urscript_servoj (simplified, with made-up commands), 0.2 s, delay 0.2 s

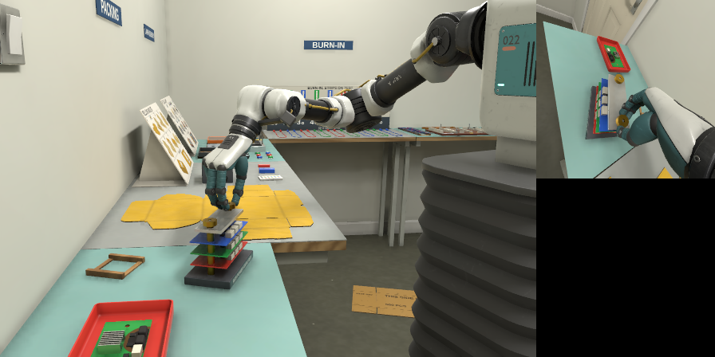R joints -5 62 120 60 -61 3, 428 -367 929, -1 0 -100, 92 40 -1, 19, tips 15 31 124, 24 65 125, 7 65 126, -9 41 57, -21 40 52. Torso joints 364. Base. Camera 757 499 1190, -42 -88 -22, -90 43 0
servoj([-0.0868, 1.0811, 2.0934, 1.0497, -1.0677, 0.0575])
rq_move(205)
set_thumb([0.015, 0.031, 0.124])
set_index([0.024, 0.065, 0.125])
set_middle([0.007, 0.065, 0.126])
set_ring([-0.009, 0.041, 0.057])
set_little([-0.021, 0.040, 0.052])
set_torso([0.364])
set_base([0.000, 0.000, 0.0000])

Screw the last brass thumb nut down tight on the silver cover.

servoj([0.0247, 0.6235, 2.1726, 0.3226, -1.5223, 0.5882])
rq_move(244)
set_thumb([0.016, 0.040, 0.122])
set_index([0.023, 0.059, 0.124])
set_middle([0.006, 0.058, 0.123])
set_ring([-0.010, 0.041, 0.057])
set_little([-0.021, 0.041, 0.052])
set_base([0.000, 0.000, -0.0002])
